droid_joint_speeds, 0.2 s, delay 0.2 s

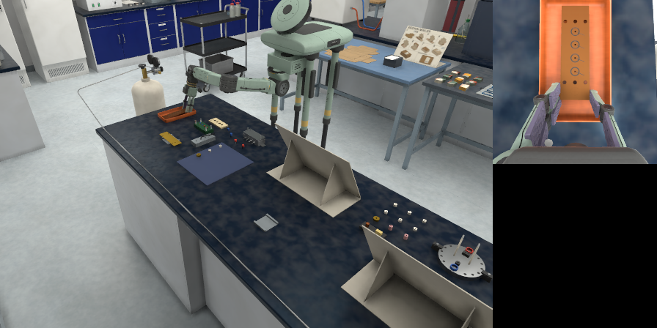R joints 1 105 94 98 95 86 84, 645 -404 30, 33 -2 -94, -6 -100 0, 49. Torso joints 610. Base. Camera 1719 1460 1027, -54 -63 -56, -76 65 0

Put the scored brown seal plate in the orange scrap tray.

[0.00, -0.01, 0.00, -0.01, -0.01, 0.00, 0.01, 0.48, 0.000, 0.000, 0.000, 0.00]
